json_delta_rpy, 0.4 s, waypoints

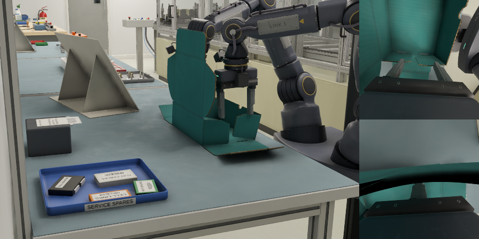R 511 -160 84, 23 0 -97, -2 -100 -1, 0. L 459 86 92, -4 0 -100, -100 -1 4, 79. Base. Camera 1065 1224 397, -35 -90 -25, -93 36 0

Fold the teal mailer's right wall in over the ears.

{"right": {"position": {"x": 0.3, "y": -11.5, "z": 8.1}, "rotation": {"roll": 1.9, "pitch": 0.8, "yaw": 0.5}}, "left": {"position": {"x": 9.5, "y": 0.5, "z": -14.5}, "rotation": {"roll": -0.3, "pitch": 1.5, "yaw": 0.0}, "grip": 0.69}, "base": {"forward": 0.0, "left": -0.1, "turn_left": 0.0}}
